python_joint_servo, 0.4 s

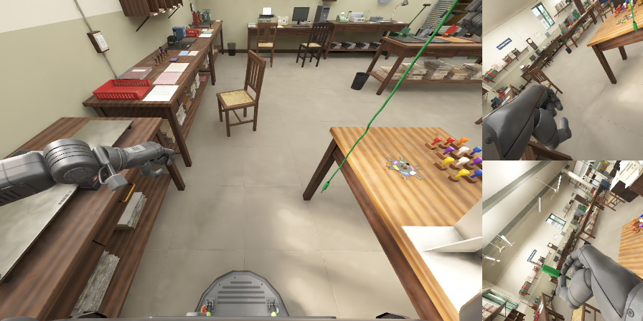R joints 71 58 -18 135 21 -93 142, 431 -323 629, 92 34 21, 34 -94 0, 0, tips 17 37 107, 19 52 108, 6 45 63, -10 43 56, -22 42 51. L joints 114 81 -121 128 70 -31 22, 417 242 210, 22 -15 -96, -79 56 -27, 7, tips 18 -31 106, 18 -63 108, 6 -43 74, -10 -40 66, -21 -39 60. Torso joints 319. Base. Head 0 46. Camera 79 0 611, 68 0 -73, 0 -100 0
right.servo_j([1.242, 1.014, -0.321, 2.362, 0.374, -1.620, 2.478])
right.gripper.move(0.000)
right.move_thumb(0.017, 0.037, 0.107)
right.move_index(0.019, 0.052, 0.108)
right.move_middle(0.006, 0.045, 0.063)
right.move_ring(-0.010, 0.043, 0.056)
right.move_little(-0.022, 0.042, 0.051)
left.servo_j([1.990, 1.419, -2.107, 2.241, 1.221, -0.539, 0.384])
left.gripper.move(0.007)
left.move_thumb(0.018, -0.031, 0.106)
left.move_index(0.018, -0.063, 0.108)
left.move_middle(0.006, -0.043, 0.074)
left.move_ring(-0.010, -0.040, 0.066)
left.move_little(-0.021, -0.039, 0.060)
torso.move(0.319)
base.move(0.000, 0.000, 0.000)
head.move(0.001, 0.800)

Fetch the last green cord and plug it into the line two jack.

right.servo_j([1.243, 1.015, -0.320, 2.363, 0.375, -1.621, 2.478])
right.move_thumb(0.018, 0.044, 0.103)
right.move_index(0.020, 0.045, 0.104)
right.move_ring(-0.010, 0.043, 0.055)
left.servo_j([1.990, 1.420, -2.107, 2.242, 1.221, -0.539, 0.384])
left.move_little(-0.021, -0.039, 0.059)
base.move(0.118, 0.000, 0.000)
